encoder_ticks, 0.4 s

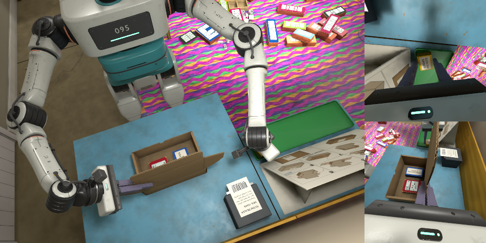R joints 80 25 -70 51 -65 81 -69, 605 -75 163, -4 70 -72, 100 3 -3, 2. L joints 91 27 -115 50 -90 85 130, 582 373 30, -11 35 -93, -96 -28 0, 54. Torso joints 341. Base. Camera 811 48 917, -45 6 -89, 30 95 -9
2958,2337,1249,2633,1307,2967,1267,2,3078,2352,739,2619,1022,3019,3532,54,341,0,0,2048

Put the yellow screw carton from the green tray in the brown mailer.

2958,2337,1249,2634,1305,2964,1267,3,3079,2353,738,2621,1022,3019,3533,48,340,0,0,2048
